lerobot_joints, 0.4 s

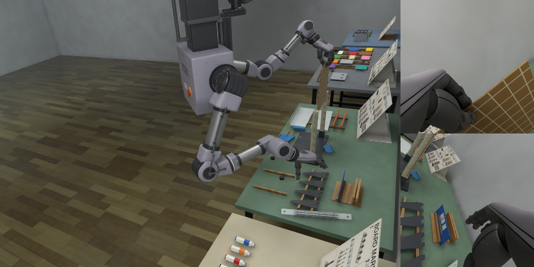R joints -32 9 132 0 -48 0, 351 -305 225, 26 -11 -96, 96 12 25, 96, tips 15 -12 123, 26 105 124, 5 106 125, -16 106 122, -40 102 103. L joints 65 -6 68 25 -99 -32, 705 130 529, 7 -5 -100, -66 74 -9, 0, tips 15 -41 124, 21 -53 125, 5 -53 125, -12 -43 56, -28 -40 50. Torso joints 572. Base. Camera -334 -1282 1095, 19 85 -49, 96 -27 -10
{"right_j1.pos": -31.7, "right_j2.pos": 9.4, "right_j3.pos": 131.7, "right_j4.pos": 0.2, "right_j5.pos": -48.3, "right_j6.pos": 0.1, "right_grip.pos": 100, "right_thumb_x.pos": 15.0, "right_thumb_y.pos": -12.1, "right_thumb_z.pos": 123.1, "right_index_x.pos": 25.9, "right_index_y.pos": 105.5, "right_index_z.pos": 124.4, "right_middle_x.pos": 5.0, "right_middle_y.pos": 106.4, "right_middle_z.pos": 125.3, "right_ring_x.pos": -16.1, "right_ring_y.pos": 106.2, "right_ring_z.pos": 121.7, "right_little_x.pos": -39.7, "right_little_y.pos": 102.0, "right_little_z.pos": 103.2, "left_j1.pos": 65.3, "left_j2.pos": -5.8, "left_j3.pos": 67.7, "left_j4.pos": 24.6, "left_j5.pos": -98.9, "left_j6.pos": -32.5, "left_grip.pos": 0, "left_thumb_x.pos": 15.1, "left_thumb_y.pos": -40.9, "left_thumb_z.pos": 124.0, "left_index_x.pos": 20.9, "left_index_y.pos": -53.0, "left_index_z.pos": 125.1, "left_middle_x.pos": 5.0, "left_middle_y.pos": -52.6, "left_middle_z.pos": 125.0, "left_ring_x.pos": -11.8, "left_ring_y.pos": -43.3, "left_ring_z.pos": 55.7, "left_little_x.pos": -27.8, "left_little_y.pos": -40.3, "left_little_z.pos": 50.4, "t1.pos": 572.4, "forward.pos": 0.0, "left.pos": 0.0, "turn_left.pos": 0.0}

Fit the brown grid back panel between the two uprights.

{"right_j1.pos": -31.7, "right_j2.pos": 9.4, "right_j3.pos": 131.7, "right_j4.pos": 0.2, "right_j5.pos": -48.2, "right_j6.pos": 0.1, "right_grip.pos": 100, "right_thumb_x.pos": 15.0, "right_thumb_y.pos": -12.0, "right_thumb_z.pos": 123.1, "right_index_x.pos": 25.9, "right_index_y.pos": 105.4, "right_index_z.pos": 124.4, "right_middle_x.pos": 5.0, "right_middle_y.pos": 106.3, "right_middle_z.pos": 125.3, "right_ring_x.pos": -16.1, "right_ring_y.pos": 106.2, "right_ring_z.pos": 121.8, "right_little_x.pos": -39.7, "right_little_y.pos": 102.0, "right_little_z.pos": 103.2, "left_j1.pos": 59.2, "left_j2.pos": -5.9, "left_j3.pos": 68.5, "left_j4.pos": 24.0, "left_j5.pos": -94.4, "left_j6.pos": -35.1, "left_grip.pos": 0, "left_thumb_x.pos": 19.5, "left_thumb_y.pos": -67.9, "left_thumb_z.pos": 111.0, "left_index_x.pos": 19.0, "left_index_y.pos": -33.1, "left_index_z.pos": 115.2, "left_middle_x.pos": 5.0, "left_middle_y.pos": -40.6, "left_middle_z.pos": 118.6, "left_ring_x.pos": -11.7, "left_ring_y.pos": -43.4, "left_ring_z.pos": 55.8, "left_little_x.pos": -27.5, "left_little_y.pos": -40.0, "left_little_z.pos": 50.6, "t1.pos": 572.4, "forward.pos": 0.1, "left.pos": 0.0, "turn_left.pos": 0.0}
